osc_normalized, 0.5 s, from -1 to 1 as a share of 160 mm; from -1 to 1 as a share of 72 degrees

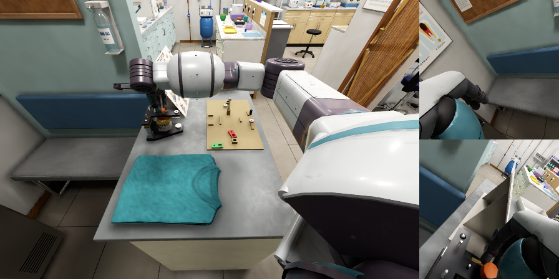R 764 -359 138, 4 -4 -100, 67 -74 6, 20, tips 18 38 152, 33 77 154, 8 80 155. L 721 176 466, 1 0 -100, -100 0 -1, 119, tips 22 14 152, 30 -130 154, 6 -130 154. Base. Head -47 45. Camera 168 -58 572, 48 -51 -71, -73 -68 0

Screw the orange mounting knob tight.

[-0.004, -0.001, 0.000, 0.003, -0.003, -0.095, 0.90, 0.006, -0.004, 0.002, 0.000, 0.000, 0.000, 0.000, 0.000, 0.000, 0.000, 0.000, 0.000, 0.000, 0.000, 0.000, -1.00, 0.000, 0.000, 0.000, 0.000, 0.000, 0.000, 0.000, 0.000, 0.000, 0.000, 0.000, 0.000, 0.000, 0.000]
